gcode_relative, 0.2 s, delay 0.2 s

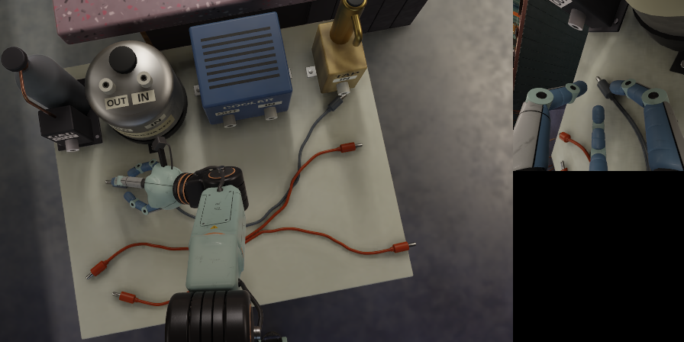R 569 131 39, 25 81 -53, -16 -50 -85, 36, tips 0 -26 147, 23 13 146, -23 13 146. Base. Camera 419 -118 1096, 12 -2 -99, -17 -99 0

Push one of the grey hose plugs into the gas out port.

G91 G1 X1.1 Y4.2 Z-2.4 A0.0 B0.0 C-0.5 S35.7
